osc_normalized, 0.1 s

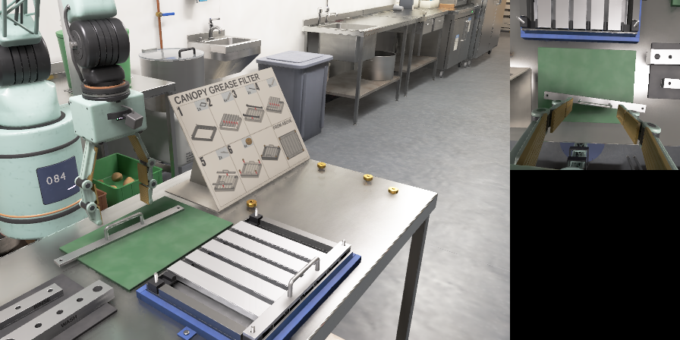R 594 -116 950, 0 0 -100, -10 -99 0, 112. Base. Camera 1357 -640 1422, -56 73 -41, 79 61 0

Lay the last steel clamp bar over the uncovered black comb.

[0.002, 0.002, -0.031, 0.000, 0.000, 0.000, -0.27, 0.000, 0.000, 0.000]
